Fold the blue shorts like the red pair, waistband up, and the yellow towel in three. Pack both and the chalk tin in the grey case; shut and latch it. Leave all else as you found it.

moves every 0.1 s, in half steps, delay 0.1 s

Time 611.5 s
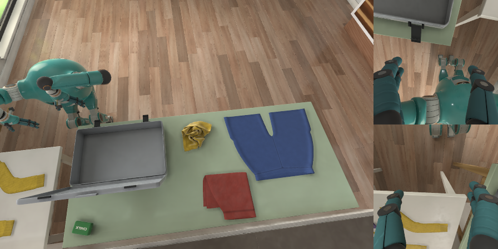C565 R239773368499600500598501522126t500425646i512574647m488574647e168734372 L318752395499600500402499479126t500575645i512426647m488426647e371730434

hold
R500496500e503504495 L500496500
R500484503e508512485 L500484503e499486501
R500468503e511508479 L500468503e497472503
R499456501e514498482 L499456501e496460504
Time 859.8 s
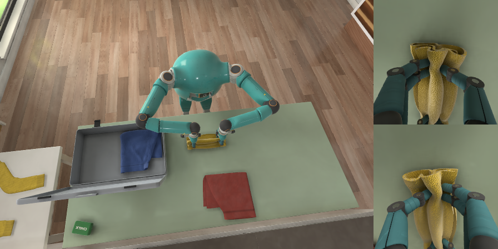C565 R510808356500600500491500600018t500484642i512519644m488518644e437744365 L556808360500600500509500400018t500517642i512481644m488482644e626741387

Rt500498501i500500501m500500501 L500508497t500502502i500501501m500501501
R500506497t500498501i500500501m500501501 Lt500502501m500500501
R500508497t500498501i500501501 Lt500502501m500500501
Rt500498501i500501501 Li500500501
Rt500497501i500502501m500502501 Lt500502501i500499501m500499501
Rt500497501i500503501m500503501 Lt500503501i500498501m500498501
R499506499t500496502i500503502m500503502 L501508499m500497501
Rt500499502i500500502m500501502
Rt500504499i500498500m500498500 L501506499t500497500i500502500m500502500
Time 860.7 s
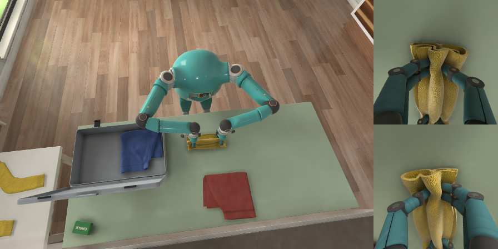C565 R510807356500600500491500600022t500480644i512519645m488519645e437744365 L556808360500600500509500400021t500520644i512481646m488482645e626741387

Rt500513495i500491497m500491497 Lt500491497i500507498m500507498
Rt500516494i500488496m500488496 L501508499t500485495i500511497m500511497
Ri500488496m500488496 Lt500484494i500513496m500513496
Rt500513495i500488497m500489497 Lt500483493i500514495m500513496
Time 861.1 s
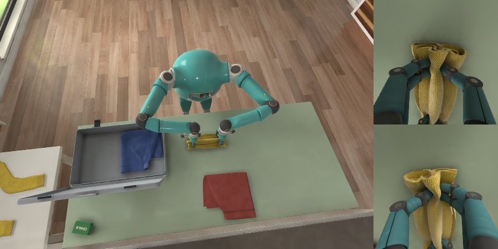C565 R510808356500600500491500600011t500487643i512515644m488515644e437744365 L556808360500600500509500400014t500516643i512483645m488485645e626741387

Rt500516493i500487496m500487496 Lt500481491i500517494m500516494
Rt500517492i500486495m500486495 L501508499t500479490i500519493m500517493
R500506497t500519491i500484494m500484494 Lm500518493
Rt500521489i500483493m500483493 Lt500481491i500518493
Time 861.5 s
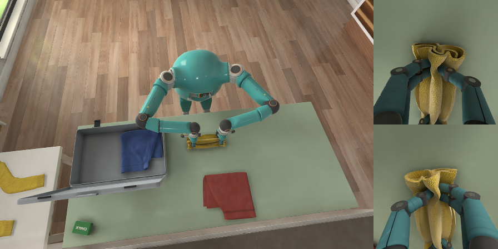C565 R510808356500600500491500600008t500488643i512513645m488512644e437744365 L556808360500600500509500400008t500511642i512486645m488486645e626741387

Ri500483493 Lt500481490i500519492m500518493
R499508499t500521489m500483493
Ri500483493 Lt500480490m500518492
R499506499
hold
Li500519492m500519492
hold
Ri500482493
hold
hold
Rt500522488
R500508497
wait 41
R500496497 L501496499
R500484497 L501484499
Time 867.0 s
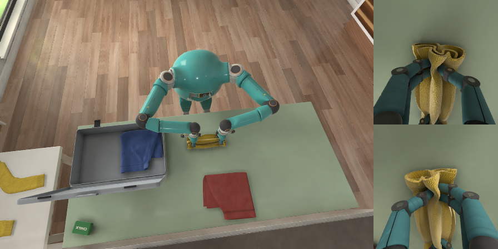C565 R510808356500600500491500600007t500488643i512512645m488512645e437744365 L556807360500600500508500400007t500511642i512486645m488487645e626741387

R499470499i500483492 L501472499i500519492
R500458500m500483492 L500460500
R500450500499504499500 L500450500499500499500t500480490m500519492
R500446500499506499500i500483492 L500448500499504499500i500520491
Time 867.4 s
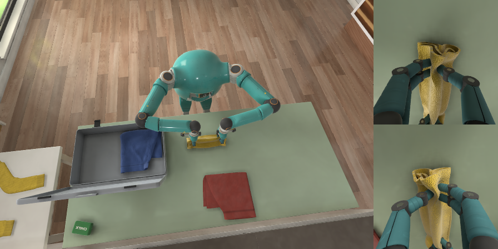C565 R510800356500600500491500600006t500488643i512511645m488511644e437741366 L556800360500600500508500400006t500510642i512486646m488487645e626739387

R500448503500512500500 L499450499500512500500
R500450503500518500500 L499452496501516499500t500480489m500520491
R500454506500520500500e501468507 L499452493501518499500
R500454508500520500500 L496454490500520500500
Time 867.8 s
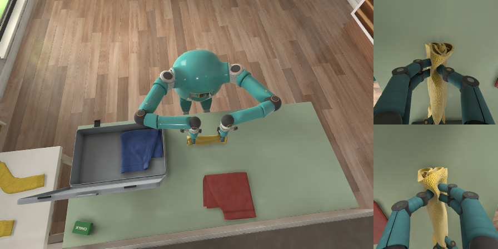C565 R510789357500600500502500600006t500489643i512511645m488511644e436736366 L556789360501600500499500400006t500510642i512486646m488488646e626733388

R501454510500520500500 L495456488500520500500
R499456511500520500500 L495458486500520500500
R499460514500520500500 L494460484500520500500
R501460516500520500500 L493460480500520500500
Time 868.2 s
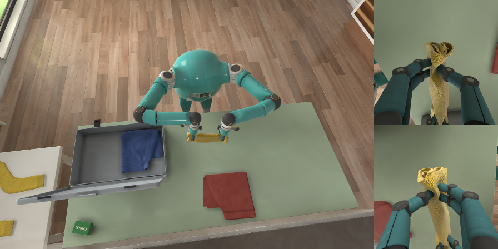C565 R510779359500600499517501599005t500489643i512511645m488511645e437730368 L555780357500600500484500401005t500510642i512487646m488488646e624730387

R500462518501518501500 L494462478501520499500
R500464518501518499500 L493464477501518499500e479480495
R502468520501518499500 L493466477500518500500
R500472518500516500500 L494472478500516500500
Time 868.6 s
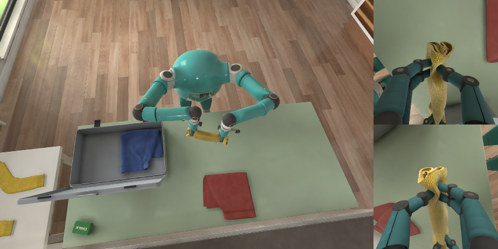C565 R510771363501600500530500595005t500489643i512511645m488511645e437725369 L554771352501600500470500405005t500510642i512487646m488488646e619726386

R501478516500514500500 L494480481500514500500i500521491
R499484511500510500500 L495486486500510500500
R500494506 L499492493
R500498503500502500500
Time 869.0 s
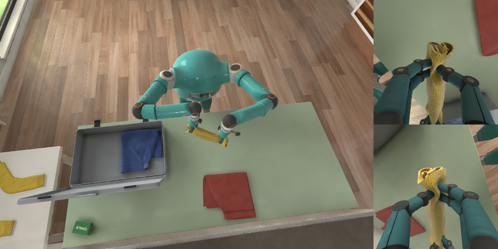C565 R510767366500600499539501592005t500490643i512511645m488511645e437722370 L553767348501600500462501408005t500510642i512487646m488488646e616724385

L500500500
R500500500
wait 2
B500499500
B500497500
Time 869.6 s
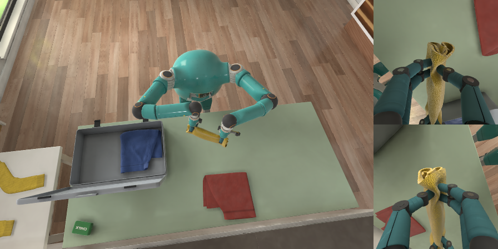C565 R510767366500600499539500592005t500490643i512511645m488511645e437722370 L553767348501600500462501408005t500510642i512487646m488488646e616724385

B500494499
B501492499
B501490498
B501488498
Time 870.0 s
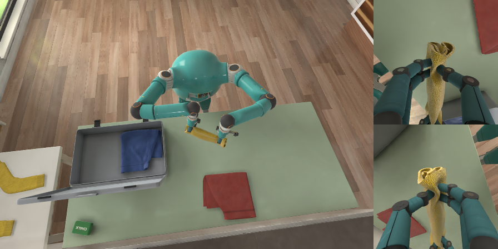C565 R507767366500600499539500592005t500490643i512511645m488511645e434722370 L550767348501600500462500408005t500510642i512487646m488488646e613724384

B501486498
B501484498
B502482498
B502479497
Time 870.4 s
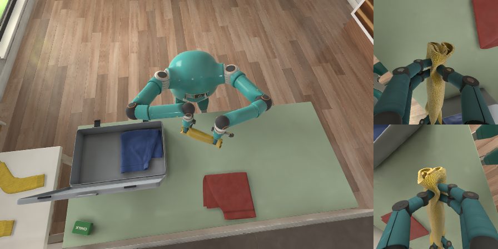C565 R500767365500600499540500592005t500490643i512511645m488511645e428722369 L543767346501600500461500408005t500510642i512487646m488488646e607724382

B502478497
B502476496
B502474496
B502473496
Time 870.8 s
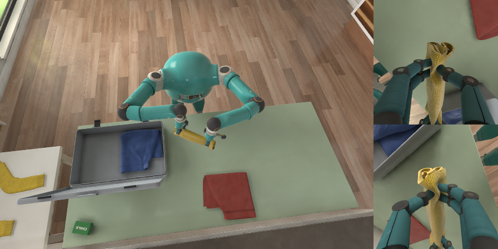C565 R489767363500600499541500591005t500490643i512511645m488511645e417722368 L531767344501600500460500408005t500510642i512487646m488488646e597724379

B502471496
B502469496
B502468496
B503467495
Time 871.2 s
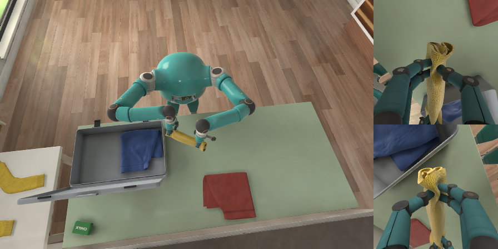C565 R475767361500600499542500591005t500490643i512511645m488511645e404722367 L517767341501600500459501409005t500510642i512487646m488488646e583724376

B503465495
B503464495
B503464495
B503463495
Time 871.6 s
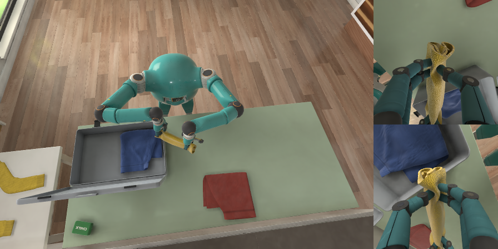C565 R458767358500600499543500590005t500490643i512511645m488511645e387722366 L500767338501600500457501410005t500510642i512487646m488488646e567724372

B503462495
B503461494
B503460494
B503460494
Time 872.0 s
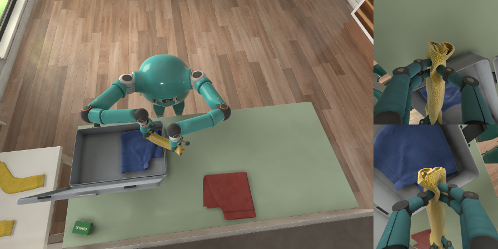C565 R439767356500600499545500589004t500490643i512511645m488511645e369722365 L481767335501600500456501410005t500510642i512487646m488488646e548724368

B503461495
B503460495
B503460494
B503460494
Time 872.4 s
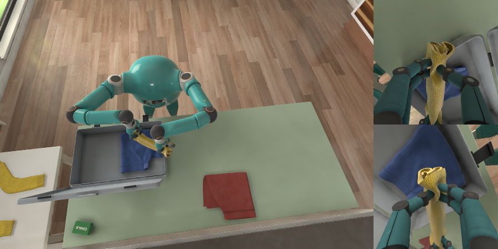C565 R420767354500600499546500589004t500490642i512511645m488511645e350722364 L461767333501600500454501411005t500510642i512487646m488488646e530724365

B503460494
B503461495
B503461495
B503462495
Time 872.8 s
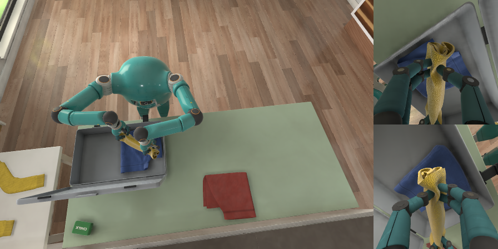C565 R401767353500600499548500588004t500490642i512511645m488511645e331722363 L442767330501600500453501412005t500510642i512487646m488488646e510724361

B503462494
B503464495
B503464495
B502466495
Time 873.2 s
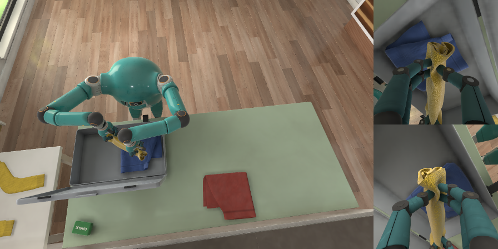C565 R383767351500600499549500587004t500490642i512511645m488511644e313722363 L423767329501600500452501413005t500510642i512487646m488488646e492724358

B502467495
Lt500480489 B503468496
B503469496
L499500499500502500500 B502471496
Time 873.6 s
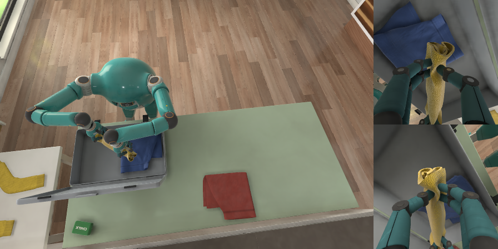C565 R367767351500600499550500586004t500490642i512511645m488511644e297722364 L407767327501600500450501413005t500510642i512487646m488488646e476724356

B502473496
B502475496
B502476496
B502478497
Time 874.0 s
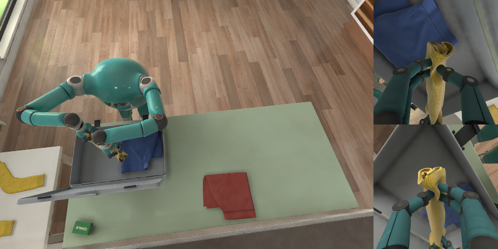C565 R354767350500600499552500586004t500490642i512511645m488511644e283722364 L393767326501600500449500414005t500510642i512487646m488488646e463724354

B501480497
L503500500 B501482498
B501484498
B501486498
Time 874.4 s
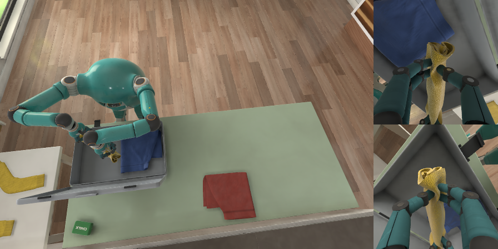C565 R344767350500600499552500585004t500490642i512511645m488511644e273722364 L384767326501600500448500415005t500509642i512487646m488488646e453724353

B501488498
B501490499
B501492499
B501494499
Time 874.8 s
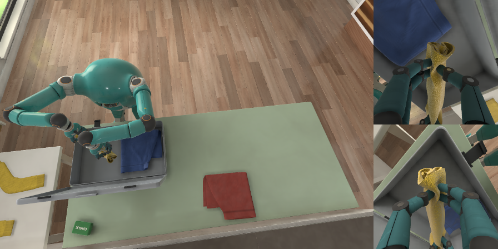C565 R339767350500600499553500585004t500490642i512511645m488511644e268722365 L378767325501600500448501415005t500509642i512487646m488488646e447724352

hold
hold
hold
hold
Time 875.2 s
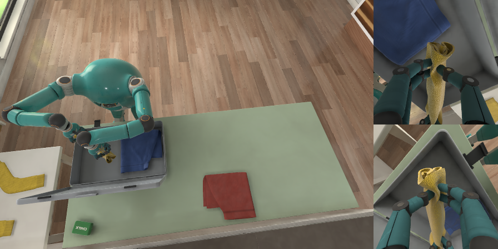C565 R338767350500600499553500585004t500490642i512511645m488511644e266722365 L377767325501600500447501415005t500509642i512487646m488488646e445724352

hold
hold
hold
R503500503501504499500 L499500496501504499500
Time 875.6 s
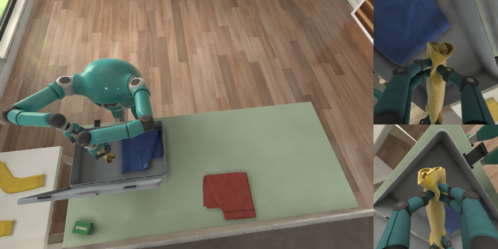C565 R338767350500600499553500585004t500490642i512511645m488511644e266722365 L377767325501600500447500415005t500509642i512487646m488488646e445724352

R504500504503508497500 L496500493503508497500
R505500506503512497500 L494502490503514497500
R507502507504516496500 L492502488503516497500
R508502509506520495500 L491502487504518496500e476490497
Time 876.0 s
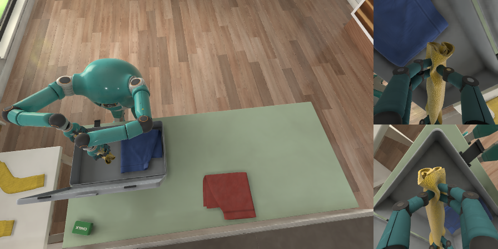C565 R339767351502600501558498581004t500490642i512511645m488511644e266722364 L376767323502600502441503419005t500509642i512487646m488488646e443724351

R508502509506522495500t500520489 L490502485506520495500t500480489e473482500
R508502509507520496500 L488502484506522495500e470492497
R509504508507520496500 L488504484506522495500e469490498
R511506506506520495500 L488504484506520495500e467488500
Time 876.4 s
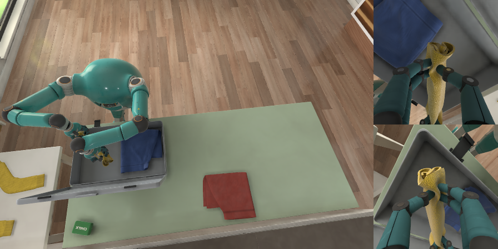C565 R341768353506600506570492571004t500491642i512511645m488511645e266722365 L374768320506600506430509429004t500509642i512487646m488488646e437722350

R511504506505520493500 L487502485506520495500m500520490e467492500
R511504506506520492500i500482492m500482492 L487504488505520493500e462488499
R511506506506522492500 L485506486505520493500e457486500
R511506506505522490500 L485506486505520493500e457490500
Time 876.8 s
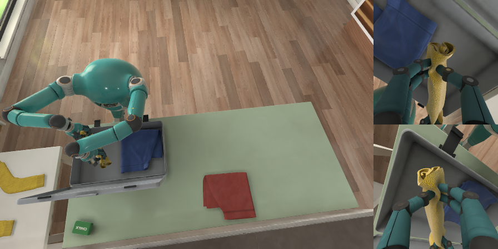C565 R344769354512599509579485559003t500491642i512511645m488511645e265723365 L371769317512599509421515441004t500508642i512487646m488488646e429720350

R511506506505520490500t500520489 L484506488503520492500e455494500
R511508506505520493500 L485506489503520492500e457492503
R511510503505520493500 L485508489506522492500e457500503
R511510503505518490500 L484510491505520490500e452506500
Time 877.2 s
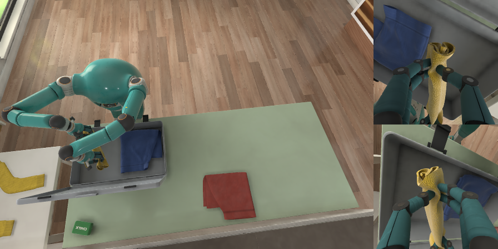C565 R346770356519598510586478546003t500491642i512511645m488511645e263724365 L368770315519598510414522454004t500508642i512487646m488488646e420718350

R510514502505518488500 L482514492503518489500e450502504
R510518502505518488500 L483518493505518488500e447502507
R511522501505518488500 L482522492504518486500
R511526501504518486500 L482526492504518486500
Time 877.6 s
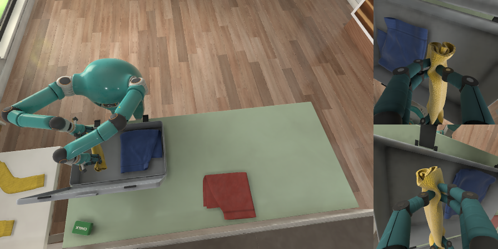C565 R349774356529595510589469533003t500491642i512511645m488511645e260727367 L364774313529595510411531467004t500508641i512486647m488488646e409719351

R510530502504518486500 L483530493504518486500
R510532502504518486500 L485532495504518486500
R510536502504516486500 L488534495504516486500
R510544502502514487500 L490542498503514489500
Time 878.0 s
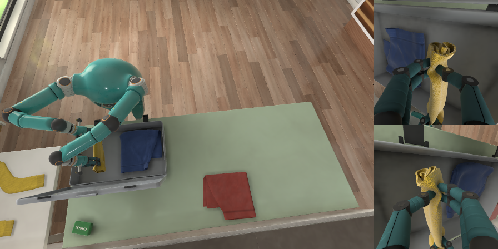C565 R352780356540591508589459520002t500492642i512511645m488511645e257731368 L361780311540591508411541480003t500507641i512486647m488488646e398725352

R507550502503512489500e487524506 L493550498502512490500
R507548502502508490500e488522505 L496550498500510492500
R506544500500506492500e491522502 L497544500502506493500
R503538500500504494500 L497536500500504494500
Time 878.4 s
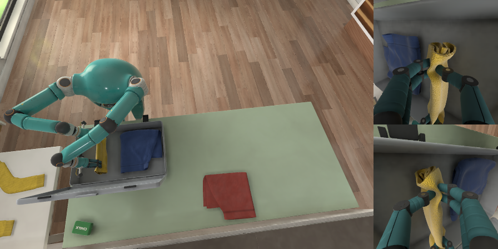C565 R354791357548588507587452513002t500492642i512511645m488511645e253737369 L360791311547588507413547488003t500507641i512486647m488488646e392731353

R501528501500504497500 L500528500500504494500
R504520502i500482491 L503520500
R508516500 L507516502
R511514501 L513512502
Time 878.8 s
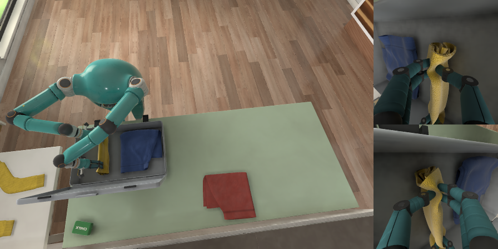C565 R354796357550587506586450511002t500492642i512511645m488511645e253741369 L360797311550586506414550489003t500507641i512486647m488488646e390736353

R515512502 L517512501
R518510502 L517510501
R521508503 L518508502
R521506503 L521508503
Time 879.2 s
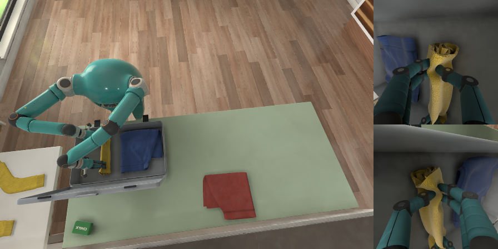C565 R358799357549587506586450511002t500492642i512511645m488511645e255742367 L364799311550587506414550489003t500507641i512486647m488488646e394736351

R521504503 L524506503
R523504501 L522504504
R524504503 L521502503
R521502503 L521502503
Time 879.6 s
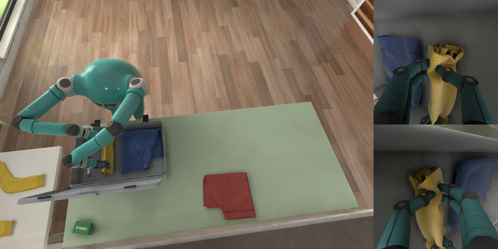C565 R363800358549587506586450511002t500492642i512511645m488511645e260743364 L368800312550587506414550489003t500507641i512486647m488488646e400734349

R518500502 L518502502
R513500502 L513502499
L507500499
L503500500
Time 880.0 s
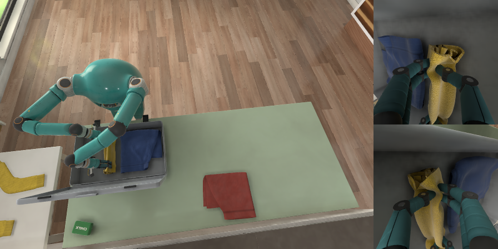C565 R366800358549587506586450511002t500492642i512511645m488511645e263744361 L372800312550587506414550489003t500507641i512486647m488488646e404733348

hold
hold
R500502500500500503500 L497500500500500503500
R497500500500500506500 L497500500501500507500
R497500500501502510500 L497500500499502511500
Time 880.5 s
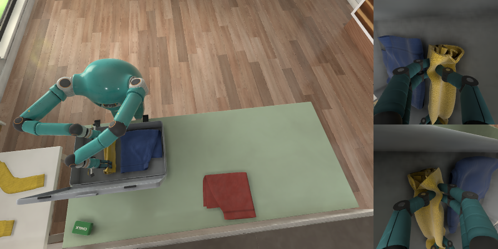C565 R366800358549587506586451511002t500492642i512511645m488511645e264744361 L372800312549587506414549489003t500507641i512486647m488488646e405733348

R494500500501502513500 L494500500498502513500
R494500500499500514500 L493500498498500515500
R492502500499500517500 L493502498499500517500
R492502500498500518500e526474490 L493502498499502517500
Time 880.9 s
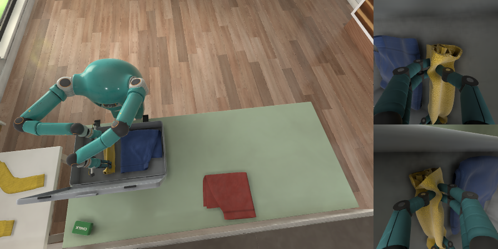C565 R365800358541591505590459511002t500492642i512511645m488511645e267742359 L370800312540591505409541488003t500507641i512486647m488488646e410732348

R494502500498500518500t500520489 L492502500499502517500
R494502500499500517500m500482492 L493502498498500518500
R493504501499502517500 L494506500498500518500
R493502498498502518500m500482492 L493502498499500517500
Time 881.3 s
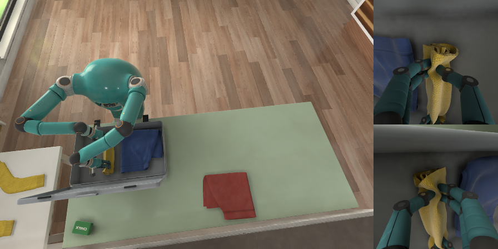C565 R363801358528596504595471512002t500491642i512511645m488511645e272737357 L368801312528596504405528488003t500508642i512487647m488488646e416731347

R494504500498500518500 L493504498499500517500i500521490
R494506500499500517500m500482492 L493504498498502518500
R494506500499500517500i500482492 L496506498498502518500
R494506500498500518500 L494508500499500517500
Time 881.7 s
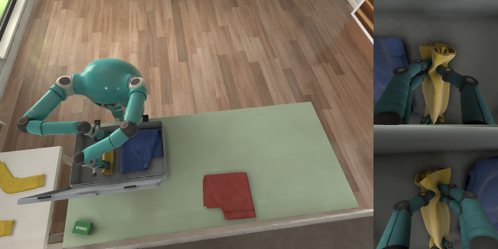C565 R361802358516599503598484512003t500491643i512511645m488510645e278735355 L367802312516599502402516488003t500508642i512487646m488488646e422731347

R494508500496500517500 L496510498498500515500t500480489
R494512500498500513500 L499512499498500513500
R496514501501500510500 L499514499499500511500
R496514501500500508500i500482492 L499514499500500508500
